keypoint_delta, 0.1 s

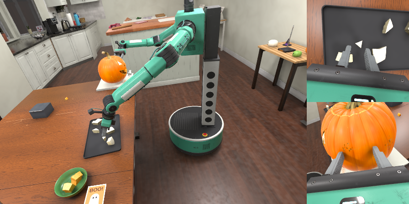R -426 516 1677, -24 42 -87, -96 0 27, 70. L -362 640 741, -42 91 3, -4 -5 100, 33. Base. Camera 1489, -7 54 84, 99 12 0

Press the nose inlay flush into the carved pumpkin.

R499501496496500502505500499 L493516501497500499498499499 B500500500
